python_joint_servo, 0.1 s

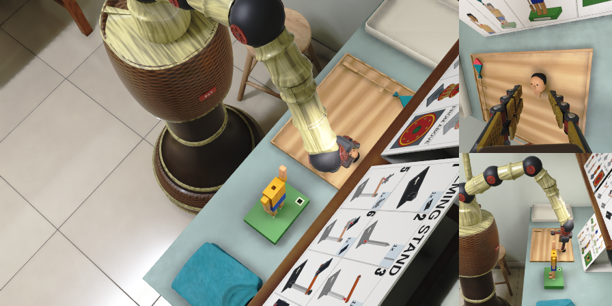R joints -7 59 4 93 -132 -41 131, 604 213 100, -16 47 -87, 20 -85 -49, 48. Torso joints 381. Base. Camera 1010 -303 1541, -39 16 -91, 59 80 -12
arm.servo_j([-0.130, 1.038, 0.075, 1.615, -2.297, -0.710, 2.289])
arm.gripper.move(0.048)
torso.move(0.381)
base.move(0.000, 0.000, 0.000)

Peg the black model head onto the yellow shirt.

arm.servo_j([-0.134, 1.077, 0.084, 1.583, -2.271, -0.698, 2.274])
